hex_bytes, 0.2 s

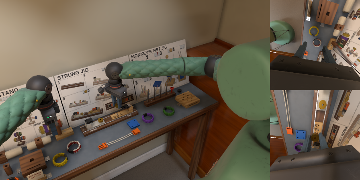R -108 757 921, 0 100 0, -77 0 63, 26. L -356 668 665, 0 100 0, -51 0 86, 54. Camera 871, -1 58 81, 100 2 0

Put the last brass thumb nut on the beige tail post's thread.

7C38698517F97FA56ADC17FF800800800800800818
